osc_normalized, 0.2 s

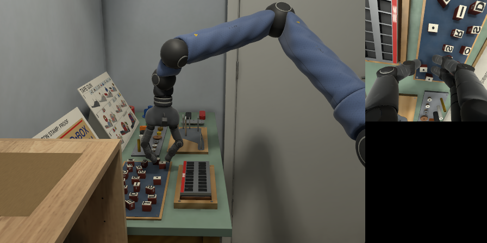R 579 -670 70, 6 -1 -100, 96 -27 6, 25, tips 0 -24 176, 15 23 178, -15 23 178. Base. Camera 875 383 523, -32 -90 -29, -94 34 -1

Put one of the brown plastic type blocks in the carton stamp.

[-0.063, -0.115, -0.005, 0.000, 0.000, 0.000, 0.66, 0.000, 0.000, 0.000, 0.000, 0.000, 0.000, 0.000, 0.000, 0.000, 0.000, 0.000, 0.000]
